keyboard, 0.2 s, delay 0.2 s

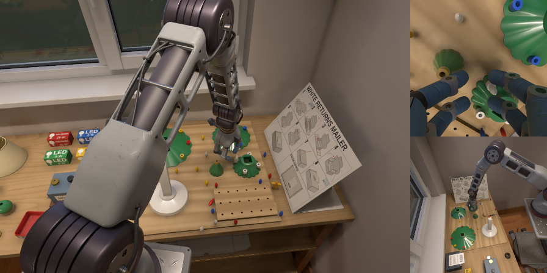R 73 806 682, 5 99 12, 66 -12 74, 23, tips 18 -19 147, 18 19 147, -18 19 146, -18 -19 146. Base. Camera 908, -1 73 69, 100 2 0

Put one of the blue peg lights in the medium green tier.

> a11 r1 s9 i3 e8
